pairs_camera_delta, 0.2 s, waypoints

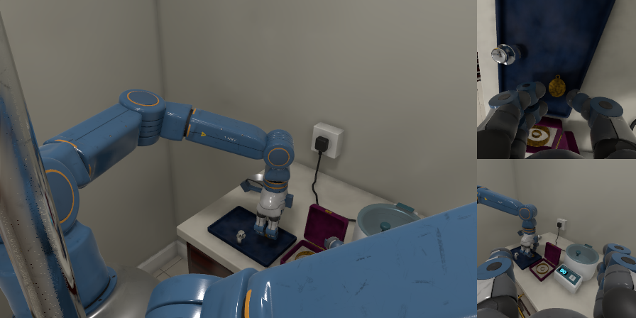R 225 141 646, -1 -46 89, 100 -1 1, 115, tips 0 -72 116, 15 70 117, -15 70 117. L 84 163 1021, -3 85 52, 41 -47 78, 26, tips 0 25 116, 15 -24 117, -15 -24 117. Camera 716, 1 -85 -52

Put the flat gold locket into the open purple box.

R: position x=+0 y=+0 z=-1 | L: position x=-2 y=+12 z=+7 rotation rx=-0.2 ry=+0.2 rz=-0.3 grip=+1 thumb thumb_x=+0 thumb_y=+1 thumb_z=+0 index index_x=+0 index_y=-1 index_z=+0 middle middle_x=+0 middle_y=-1 middle_z=+0
